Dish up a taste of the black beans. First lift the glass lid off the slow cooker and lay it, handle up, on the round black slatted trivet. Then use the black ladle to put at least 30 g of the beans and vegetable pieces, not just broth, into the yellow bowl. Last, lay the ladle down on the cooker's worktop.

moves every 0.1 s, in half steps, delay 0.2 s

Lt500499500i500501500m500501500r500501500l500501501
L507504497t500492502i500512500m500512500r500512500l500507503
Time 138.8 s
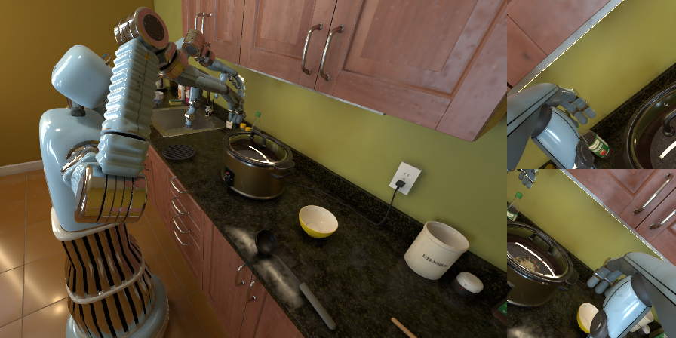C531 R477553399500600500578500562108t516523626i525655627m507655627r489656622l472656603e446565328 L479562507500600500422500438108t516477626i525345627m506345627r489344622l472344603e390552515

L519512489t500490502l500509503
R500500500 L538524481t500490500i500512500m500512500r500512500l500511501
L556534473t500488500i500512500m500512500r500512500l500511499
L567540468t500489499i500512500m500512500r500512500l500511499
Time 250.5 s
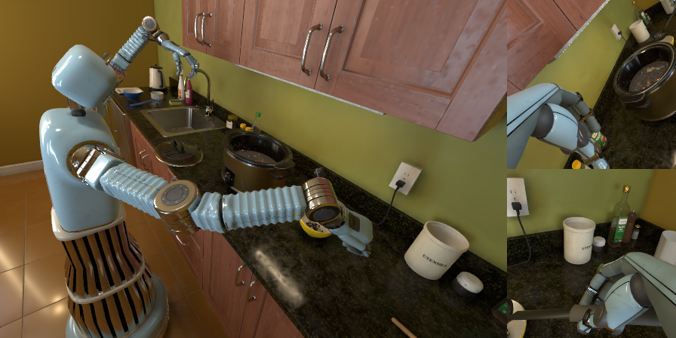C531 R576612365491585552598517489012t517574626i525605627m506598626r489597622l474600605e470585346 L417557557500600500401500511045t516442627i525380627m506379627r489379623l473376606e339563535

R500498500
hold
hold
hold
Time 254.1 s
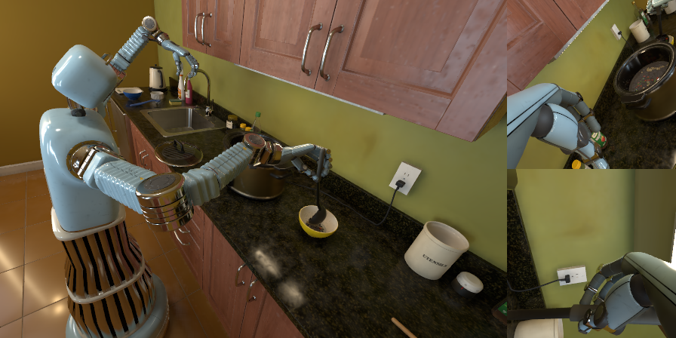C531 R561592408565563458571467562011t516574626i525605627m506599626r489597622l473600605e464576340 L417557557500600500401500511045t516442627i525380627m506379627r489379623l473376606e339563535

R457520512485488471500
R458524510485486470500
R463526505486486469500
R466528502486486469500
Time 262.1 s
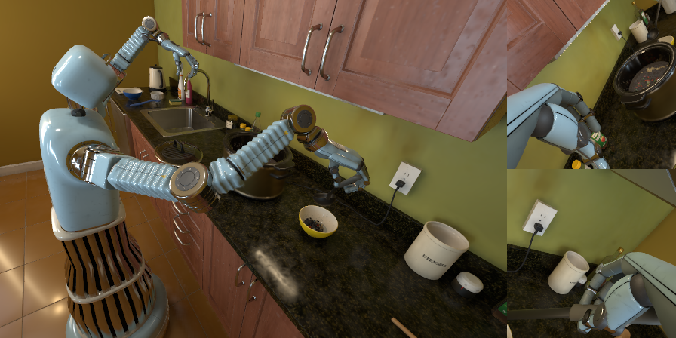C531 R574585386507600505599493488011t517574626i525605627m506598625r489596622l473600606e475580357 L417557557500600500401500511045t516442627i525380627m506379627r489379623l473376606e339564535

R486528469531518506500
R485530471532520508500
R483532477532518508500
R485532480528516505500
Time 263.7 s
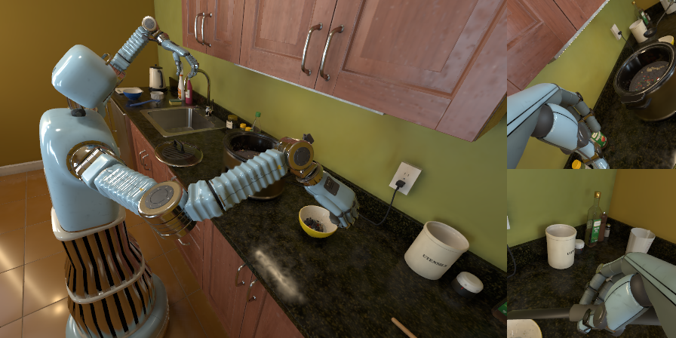C531 R568599377505586550591517462011t517574626i525605627m506598624r489596622l473600606e465582340 L417557557500600500401500511045t516442627i525380627m506379627r489379623l473376606e339564535

hold
hold
hold
Rm500498499r500499500l499501500
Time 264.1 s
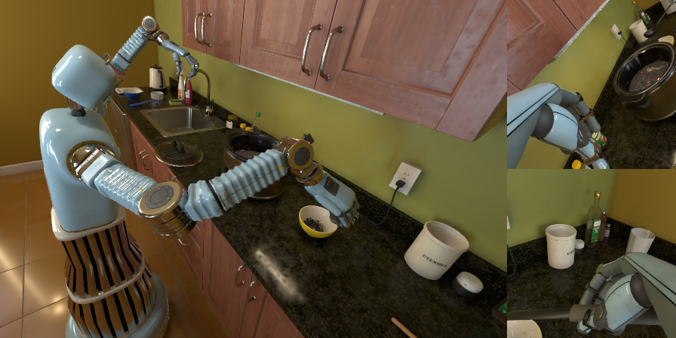C531 R568599377505586550591517462011t517574626i525605627m506598625r489597622l474600605e465582340 L417557557500600500401500511045t516442627i525380627m506379627r489379623l473376606e339564535

hold
hold
hold
hold
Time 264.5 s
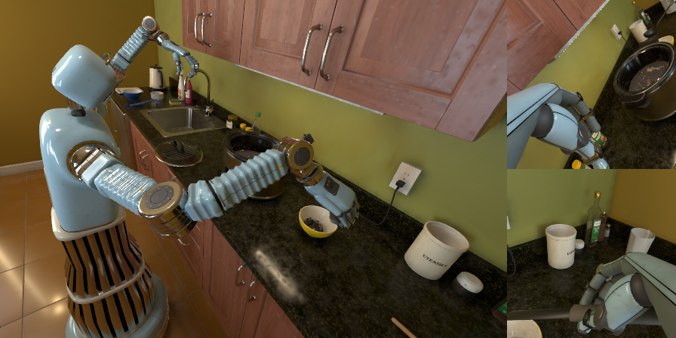C531 R568599377505586550591517462011t517574626i525605627m506598625r489596622l473600605e465582340 L417557557500600500401500511045t516442627i525380627m506379627r489379623l473376606e339564535

Rr500501500
hold
hold
hold
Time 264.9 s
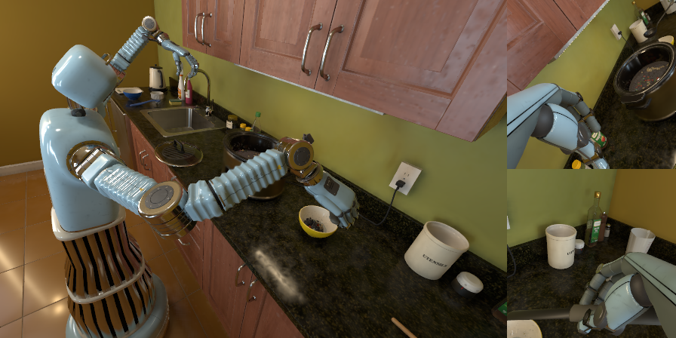C531 R568599377505586550591517462011t517574626i525605627m506598625r489596622l473601605e465582340 L417557557500600500401500511045t516442627i525380627m506379627r489379623l473376606e339564535

hold
hold
hold
hold
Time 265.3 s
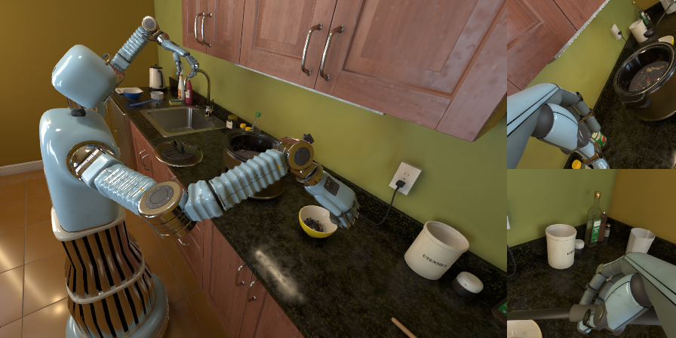C531 R568599377505586550591517462011t517574626i525605627m506598625r489597622l473601605e465582340 L417557557500600500401500511045t516442627i525380627m506379627r489379623l473376606e339564535

hold
hold
hold
hold
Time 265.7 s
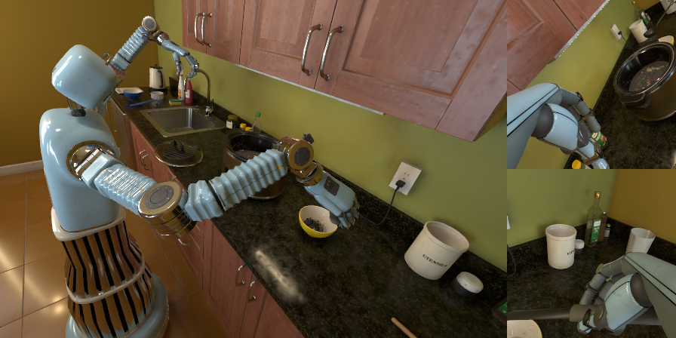C531 R568599377505586550591517462011t517574626i525605627m506598625r489597622l473601605e465582340 L417557557500600500401500511045t516442627i525380627m506379627r489379623l473376606e339564535

hold
hold
hold
hold
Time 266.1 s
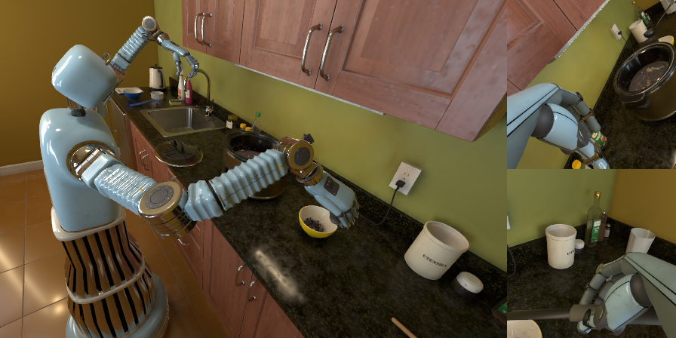C531 R568599377505586550591517462011t517574626i525605627m506598625r489597622l473601605e465582340 L417557557500600500401500511045t516442627i525380627m506379627r489379623l473376606e339564535

R494478501499492498500
R488456503498482495500
R484434507495472493500
R481422512492466492500
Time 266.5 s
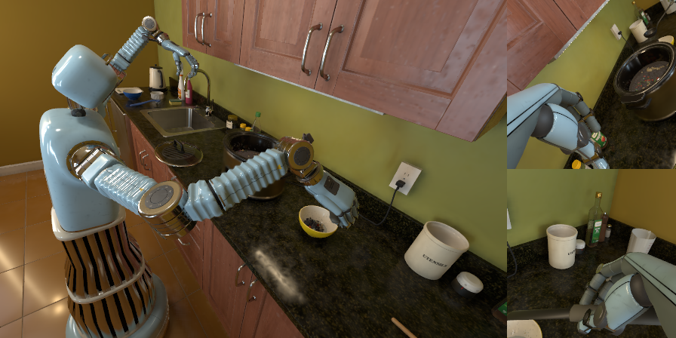C531 R567597377504586550592516464011t517574626i525605627m506598625r489597622l473601605e465582340 L417557557500600500401500511045t516442627i525380627m506379627r489379623l473376606e339564535

R478422525494464492500
R476432539495466493500
R474448555495466493500
R471464567496468495500
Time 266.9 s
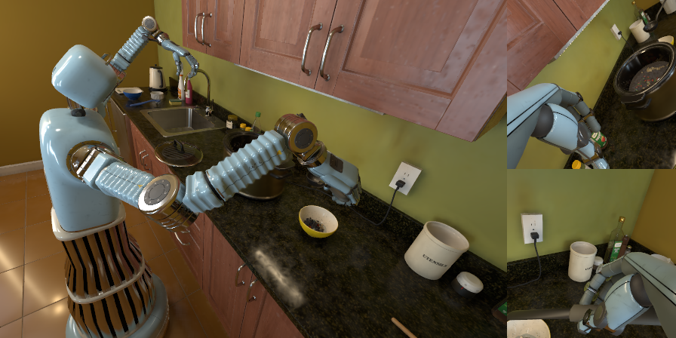C531 R563581380497589546599510487011t517574626i525605627m506598625r489597622l473601605e466578342 L417557557500600500401500511045t516442627i525380627m506379627r489379623l473376606e339564535

R468480577497472497500
R468488582499472498500
R468494586499474498500
R469494588499474498500
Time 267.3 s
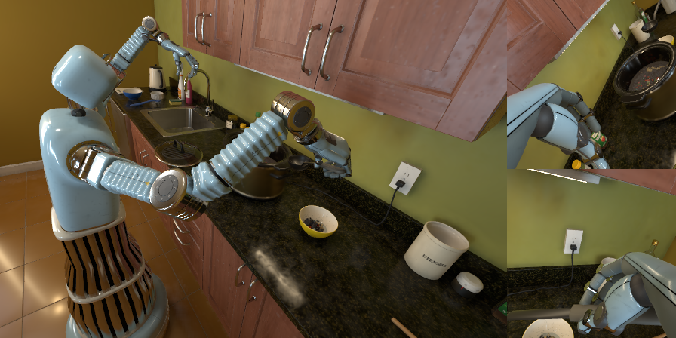C531 R556573394490591541599506511011t517574626i525605627m506598625r489597622l473601605e470578348 L417557557500600500401500511045t516442627i525380627m506379627r489379623l473376606e339564535

R468494591498474501500
R467494593497474499500e519502540
R466498598492474497500e520496546
R469502599486476493500
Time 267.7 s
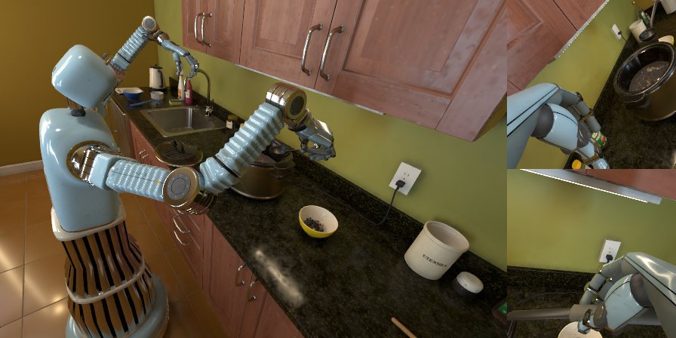C531 R549572413483592536595506531011t517574626i525605627m506598625r489597622l473601605e474579355 L417557557500600500401500511045t516442627i525380627m506379627r489379623l473376606e339564535

R477506593480482489500
R483510582474488485500
R486514574471490484500
R486516567469494483500
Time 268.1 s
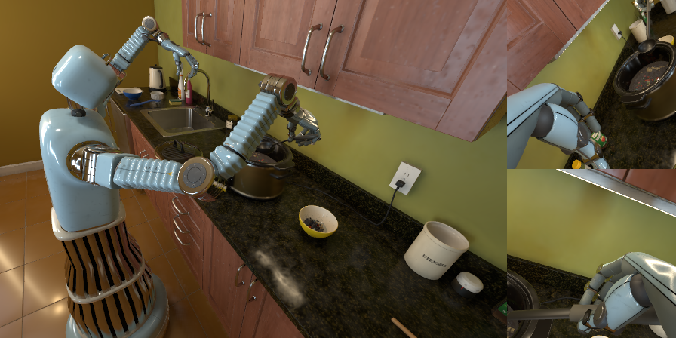C531 R542573434482596522589506546011t517574626i525605627m506598625r489597622l473601605e478578366 L417557558500600500401500511045t516442627i525380627m506379627r489379623l473376606e339564535

R482512564470496481500
R479508562471500480500
R479504557471502480500t504513495r500499500l501500500
R478502555471504480500
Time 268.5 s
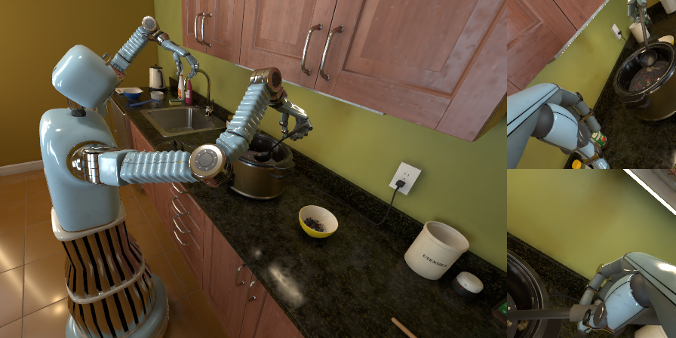C531 R539576449495600498587505549011t517574626i525605627m506598625r489597622l473601605e481576379 L417557558500600500401500511045t516442627i525380627m506379627r489379623l473376606e339564535

R476500554473504477500
R475498557473502477500
R473494558471498480500
R473494558471498480500
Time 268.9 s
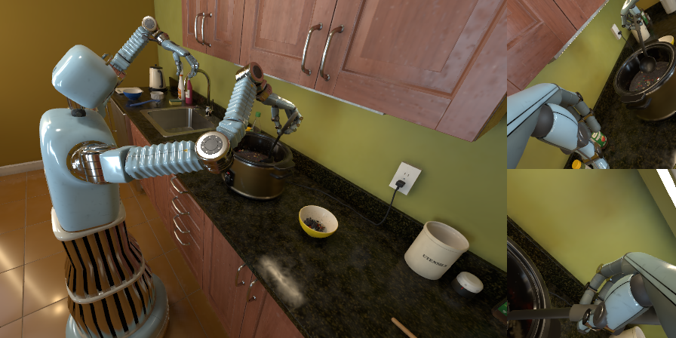C531 R535577460512596476589501546011t517574626i525605627m506598625r489596622l474601605e481573392 L417557558500600500401500511045t516442627i525380627m506379627r489379623l473376606e339564535

R473496558473498477500r500501500l498501501
R473500558473496477500
R472504556471496480500e479488562
R475508552473498479500e477488558
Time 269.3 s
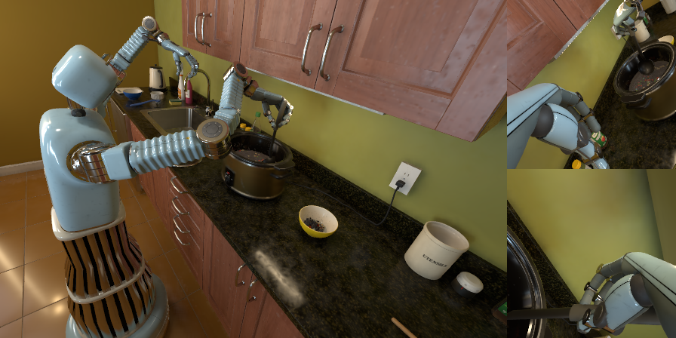C531 R530576473527585456588496547011t517574626i525605627m506598625r489596622l474601605e478570407 L416557558500600500401500511045t516442627i525380627m506379627r489379623l473376606e339564535

R480508539479498483500
R487506525487498490500r500499500l500499500
R494504511494498496500
hold
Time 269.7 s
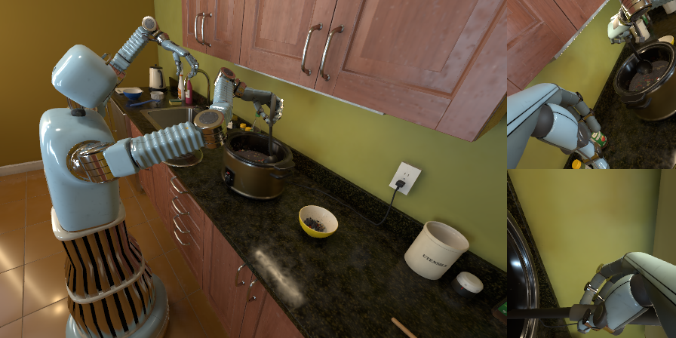C531 R525576483540570441586492550011t517574626i525605627m506598625r489597622l472602606e473568419 L416557558500600500401500511045t516442627i525380627m506379627r489379623l473376606e339563535

hold
R499498498
hold
R498498501
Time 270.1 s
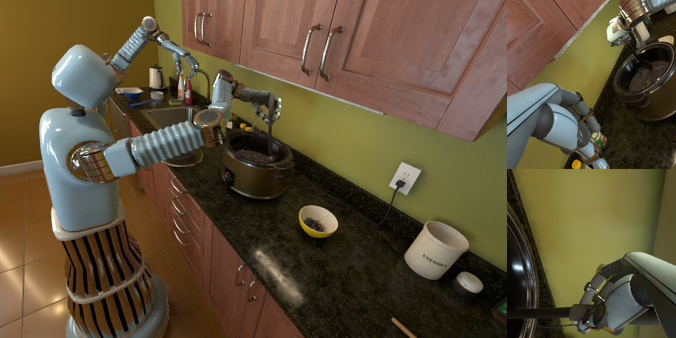C531 R525577485542567439586492551011t517574626i525605627m506598625r489596622l472601606e472568421 L417557558500600500401500511045t516442627i525380627m506379627r489379623l473376606e339563535

R495502509
R490506517
R486508523
R484508524
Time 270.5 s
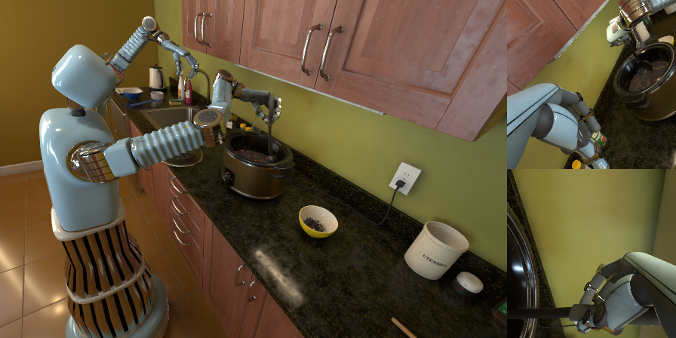C531 R524577486542567439586492551011t517574626i525605627m506598625r489596622l472601606e472568422 L417557557500600500401500511045t516442627i525380627m506379627r489379623l473376606e339563535

R486508523
R486508523
R486508523
R485508526
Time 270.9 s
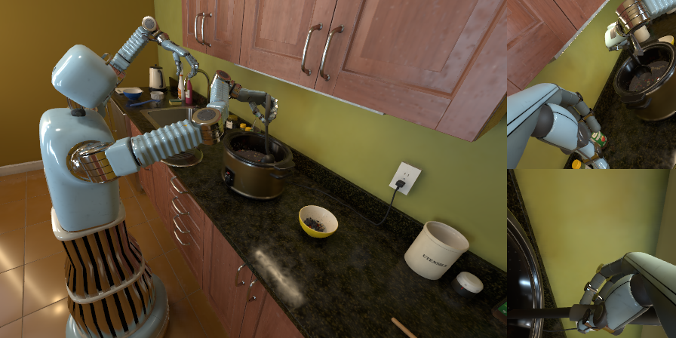C531 R521579491542567439586492551011t517574626i525605627m506598625r489596622l472601606e470569427 L416557558500600500401500511045t516442627i525380627m506379627r489379623l473376606e339563535

R486508523t502512496m500499500r500501500l500499500
R486506519503500501500
R488502516505500502500
R489500514506500504500
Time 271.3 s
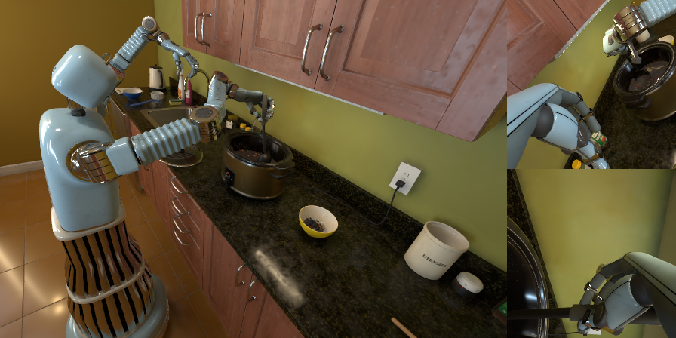C531 R518581497542567439586492550011t517574626i525605627m506598625r489596622l472601606e467570432 L416557558500600500401500511045t516442627i525380627m506379627r489379623l473376606e339563535

R489498514507500506500
R490496511507500506500
R491496508507500506500
R491498508507500506500
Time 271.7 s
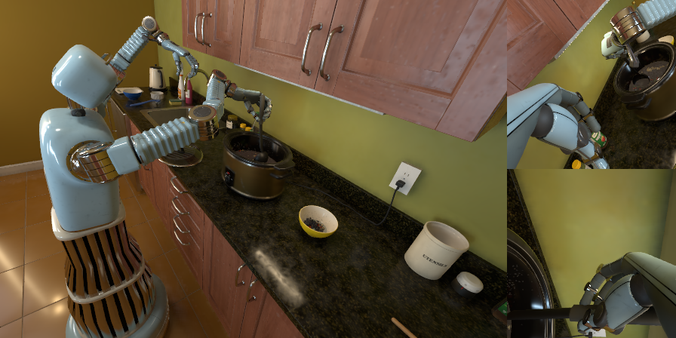C531 R516582500540571441586493550012t517574626i525605627m506598625r489597622l472600606e464570435 L416557558500600500401500511045t516442627i525380627m506379627r489379623l473376606e339563535

R492498506510500507500
R496498500512500508500
R500498489516500511500
R505500482517500514500
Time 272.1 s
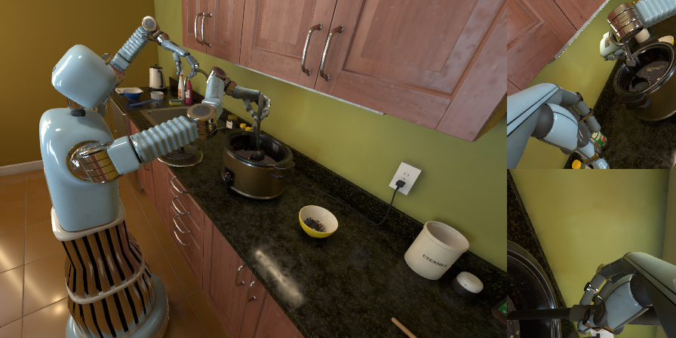C531 R514581502536576445587494549012t517574626i525605627m506598625r489597622l472600606e463569436 L416557558500600500401500511045t516442627i525380627m506379627r489379623l473376606e339564535

R508502479520500515500
R507504477521500517500
R509506476521500517500
R512508473522500516500e525510456
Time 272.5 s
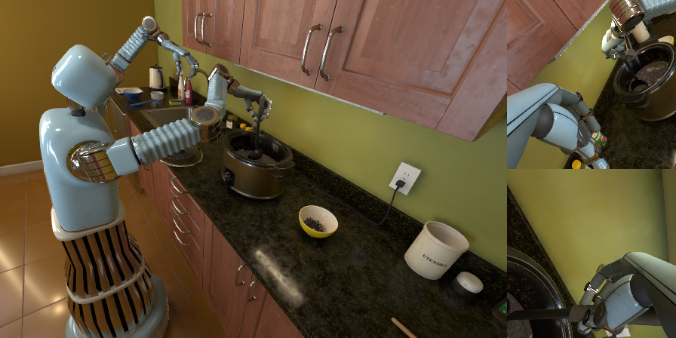C531 R514582500529585456587496549012t517574626i525605627m506598625r489597622l472600606e468571431 L417557558500600500401500511045t516442627i525380627m506379627r489379623l473376606e339564535

R515510469523500518500
R519512468521500519500
R522516466521500519500
R522516466523500518500
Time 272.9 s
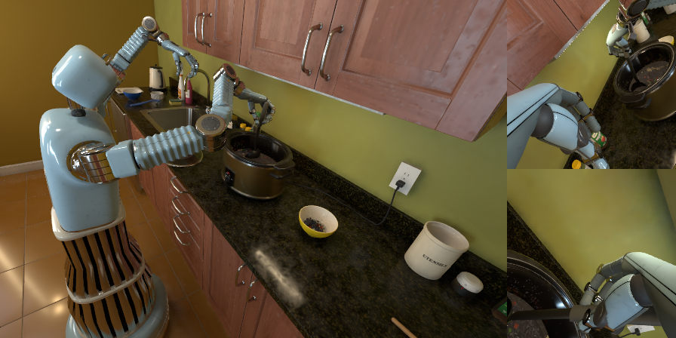C531 R516584495517594470587499549011t517574626i525605627m506598625r489597622l472600606e474573421 L416557558500600500401500511045t516442627i525380627m506379627r489379623l473376606e339564535

R520518465523500518500
R519520468522500516500
R519520470521500517500
R519520470521500519500
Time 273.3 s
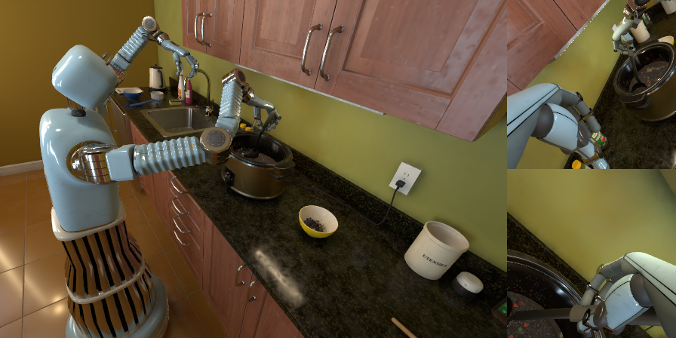C531 R521588488504599486587503549011t517574626i525605627m506598625r489597622l472600606e479580410 L417557557500600500401500511045t516442627i525380627m506379627r489379623l473376606e339564535

R518518470522500516500
R518516470522500516500
R518514472521500517500
R517512475517502514500
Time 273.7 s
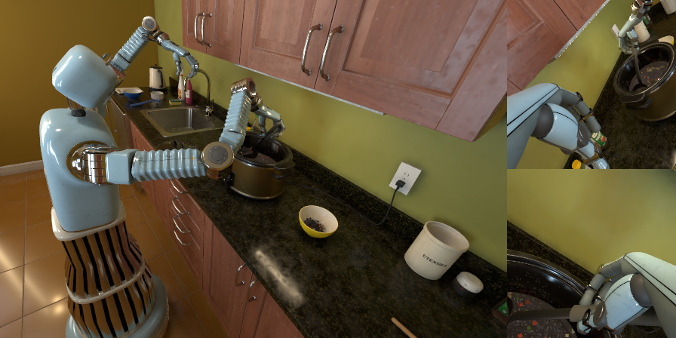C531 R524593482492600502586506550011t517573626i525605627m506597625r489597622l472600606e482587400 L417557558500600500401500511045t516442627i525380627m506379627r489379623l473376606e339564535

R513500479513502510500t502513495r500499500l501499500
R509484481509500505500
R504476483
R501474487500500500500
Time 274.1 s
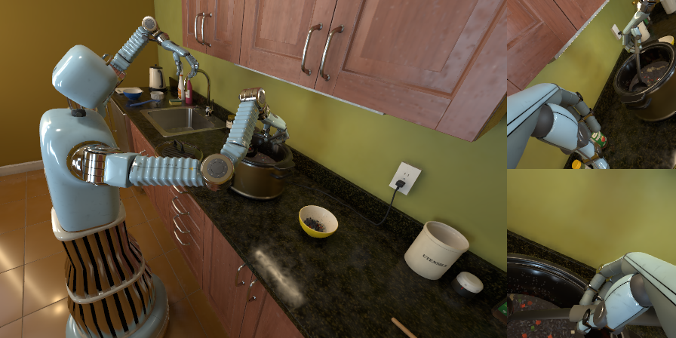C531 R528595477482597514586509551011t517573626i525605627m506597625r489597622l473600606e483591393 L417557558500600500401500511045t516442627i525380627m506379627r489379623l473376606e339564535

R501482493
hold
hold
R499498498
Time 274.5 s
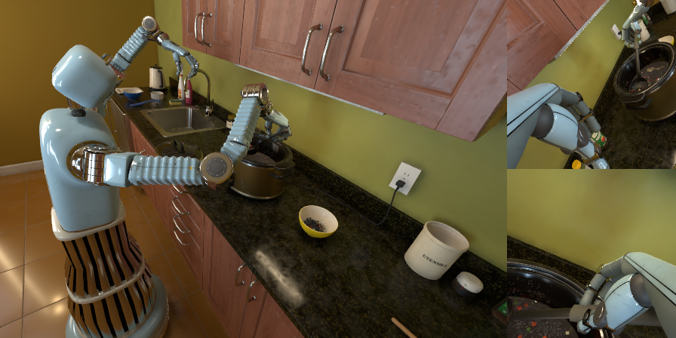C531 R528591474481597515586509551011t517574626i525605627m506597625r489596622l473599606e483589392 L416557558500600500401500511045t516442627i525380627m506379627r489379623l473376606e339564535

hold
hold
hold
hold
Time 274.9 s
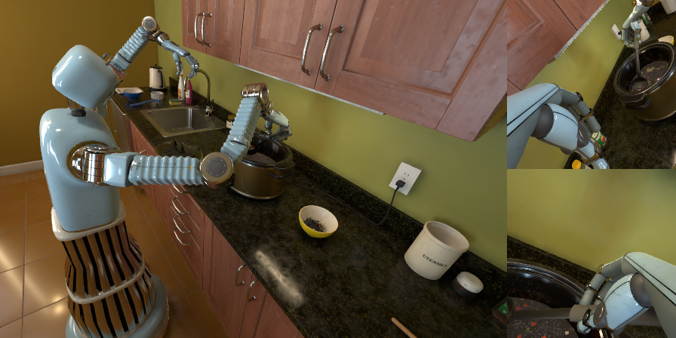C531 R528591474481597515586509551011t517574626i525605627m506597625r489596622l473599606e483589392 L417557558500600500401500511045t516442627i525380627m506379627r489379623l473376606e339564535

hold
hold
hold
hold
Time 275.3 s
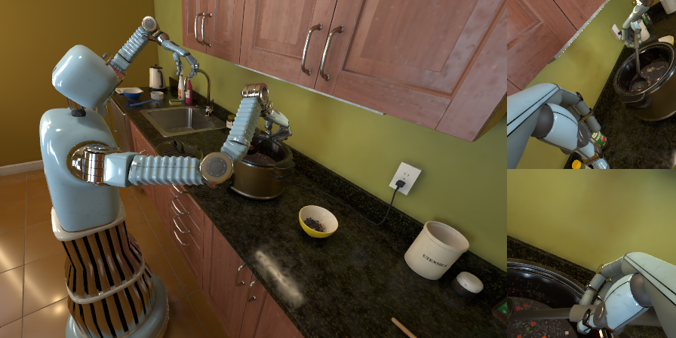C531 R528591474481597515586509551011t517574626i525605627m506597625r489596622l473599606e483589392 L417557558500600500401500511045t516442627i525380627m506379627r489379623l473376606e339564535

hold
hold
hold
hold
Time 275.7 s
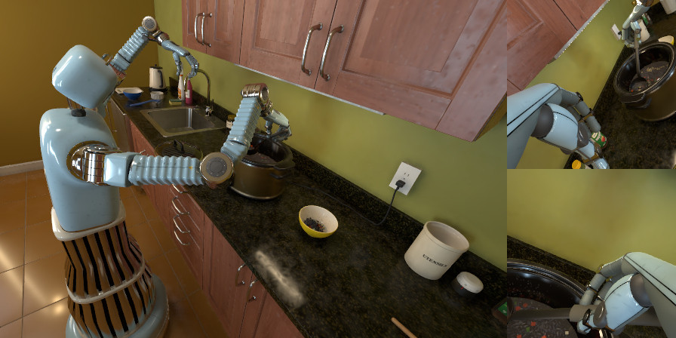C531 R528591474481597515586509551011t517574626i525605627m506597625r489596622l473599606e483589392 L417557558500600500401500511045t516442627i525380627m506379627r489379623l473376606e339564535

hold
hold
hold
hold
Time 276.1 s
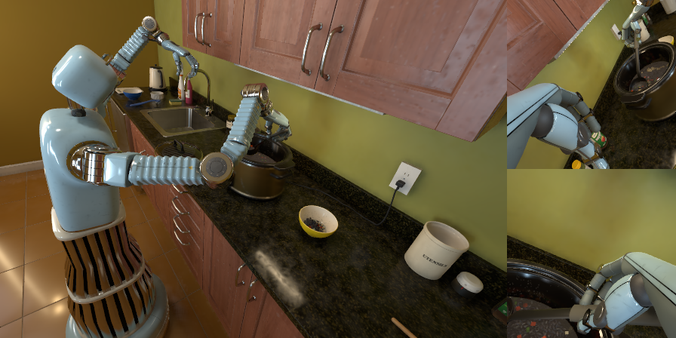C531 R528591474481597515586509551011t517574626i525605627m506597625r489596622l473599606e483589392 L417557558500600500401500511045t516442627i525380627m506379627r489379623l473376606e339564535

Rr500501500l499500499
hold
hold
hold
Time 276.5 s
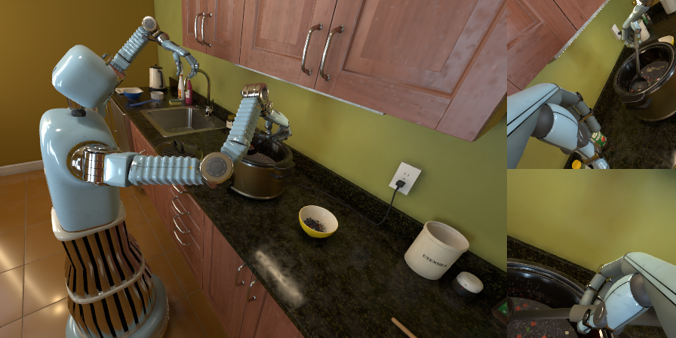C531 R528591474481597515586509551011t517574626i525605627m506597625r489596622l473599606e483589392 L417557558500600500401500511045t516442627i525380627m506379627r489379623l473376606e339564535

hold
hold
hold
hold
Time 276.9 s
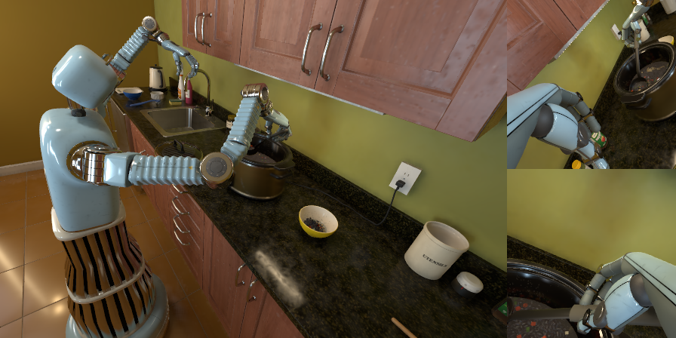C531 R528591474481597515586509551011t517574626i525605627m506597625r489597622l473599605e483589392 L417557558500600500401500511045t516442627i525380627m506379627r489379623l473376606e339564535

hold
hold
hold
hold
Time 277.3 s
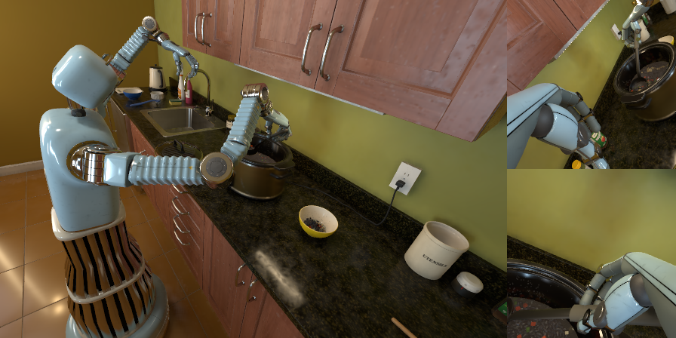C531 R528591474481597515586509551011t517574626i525605627m506597625r489597622l473599605e483589392 L417557558500600500401500511045t516442627i525380627m506379627r489379623l473376606e339564535

hold
hold
hold
hold
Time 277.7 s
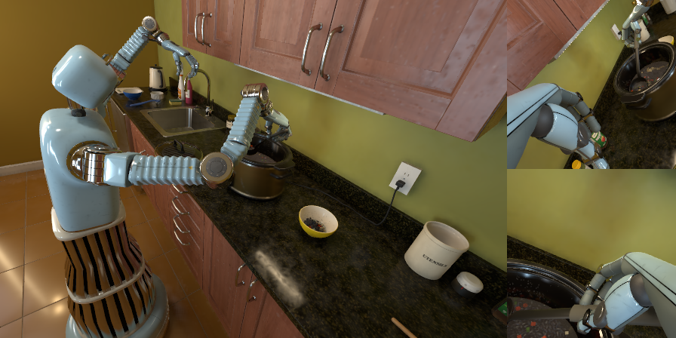C531 R528591474481597515586509551011t517574626i525605627m506597625r489597622l473599605e483589392 L417557558500600500401500511045t516442627i525380627m506379627r489379623l473376606e339564535

hold
hold
hold
R500484496496500502500
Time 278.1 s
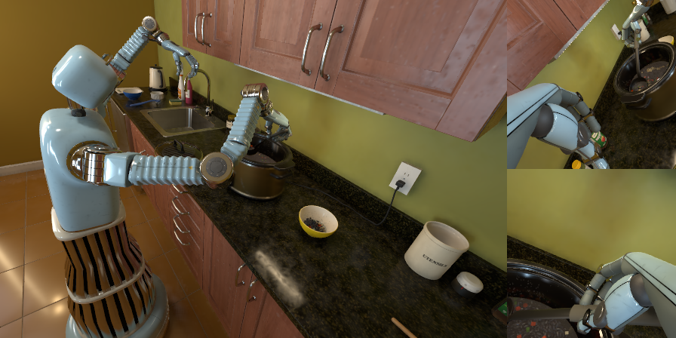C531 R528591474481597515586509551011t517574626i525605627m506597625r489597622l473599605e483589392 L417557558500600500401500511045t516442627i525380627m506379627r489379623l473376606e339564535

R503470492492500501500
R503462488490498502500
R505462482488498503500
R510468472495500504500
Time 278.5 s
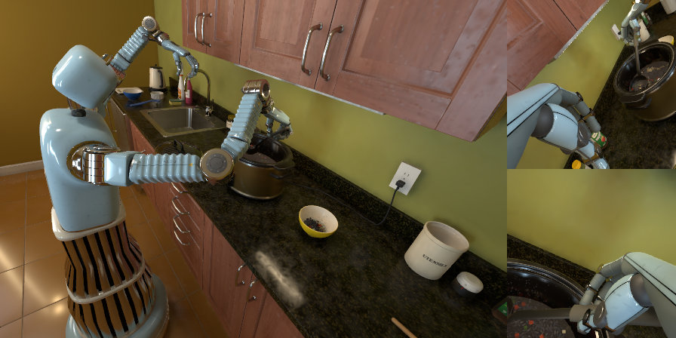C531 R529588473481597511586511550011t517574626i525605627m506597625r489597622l473599605e483586394 L417557557500600500401500511045t516442627i525380627m506379627r489379623l473376606e339564535

R513474459503502507500
R518480442510504509500
R521486428517504510500e502508440
R519492424521506513500e500512430
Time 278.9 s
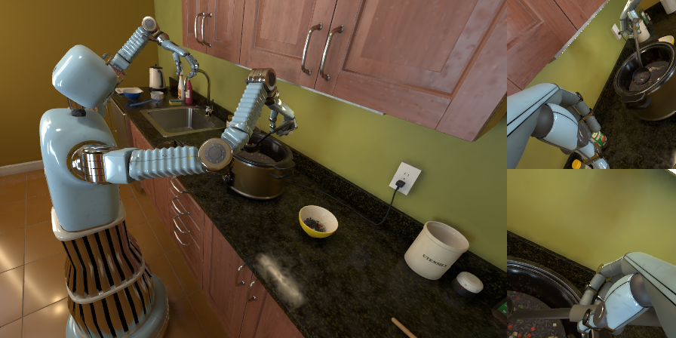C531 R531581467477597507585516550011t517574626i525605627m506597625r489597622l473599605e482579394 L416557558500600500401500511045t516442627i525380627m506379627r489379623l473376606e339564535

R520494426523506512500
R521496428520506511500
R519494428518506512500
R519494428516508511500
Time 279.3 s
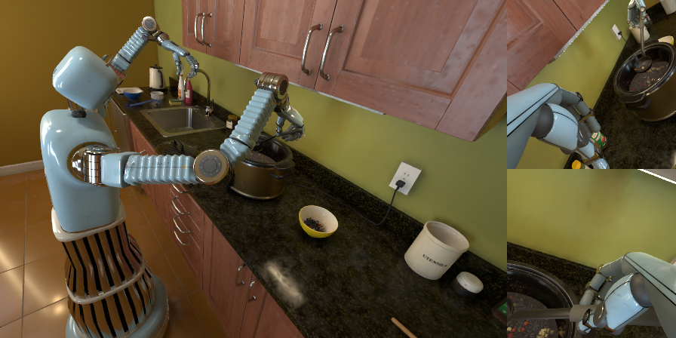C531 R535579452470593522586516549011t517574626i525605627m506597625r489597622l473599605e482582381 L417557557500600500401500511045t516442627i525380627m506379627r489379623l473376606e340564535

R522496429513508510500
R522496431513508510500
R522496431512510508500
R522496429507514506500
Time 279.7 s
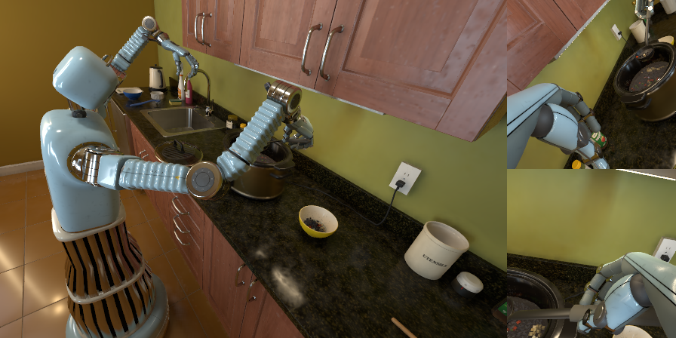C531 R540578436465587534587517546011t517574626i525605627m506597625r489597622l473599605e480584370 L417557557500600500401500511045t516442627i525380627m506379627r489379623l473376606e339564535

R523496429504516505500
R526496430503518503500
R527498432500520500500
R527498432497522499500
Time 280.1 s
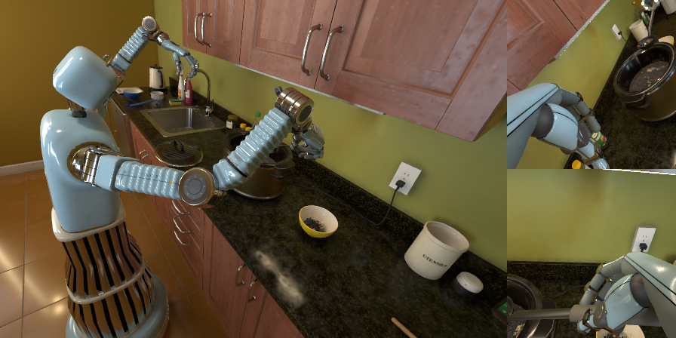C531 R545577421464583543590519539011t517574626i525605627m506597625r489597622l473599605e478584363 L417557557500600500401500511045t516442627i525380627m506379627r489379623l473376606e339564535

R528498433498522501500
R526496434500522500500
R525496437499524498500
R526498439497522499500
